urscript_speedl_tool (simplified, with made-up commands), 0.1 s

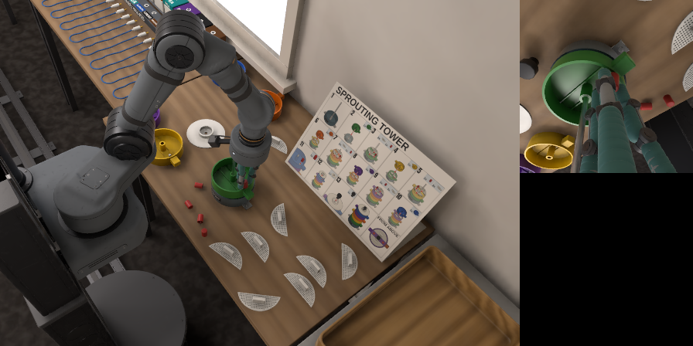R 30 997 717, -6 100 7, 61 9 -79, 19. Base. Camera 1092, 6 80 60, 100 -8 0

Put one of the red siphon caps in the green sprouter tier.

speedl(in_tool([-0.005, -0.020, -0.009, 0.12, -0.05, -0.56]), a=5)
rq_move(221)
set_base([0.000, 0.000, 0.00])
